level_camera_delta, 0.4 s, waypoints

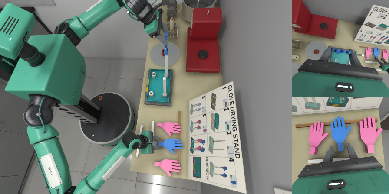R -44 888 92, 57 82 1, 2 -1 -100, 44. L 25 552 548, 53 84 -7, -13 0 -99, 58. Base. Camera 1739, -12 91 40, 99 13 0

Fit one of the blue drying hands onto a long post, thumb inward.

R500500500 L501507499500500500490 B500500500
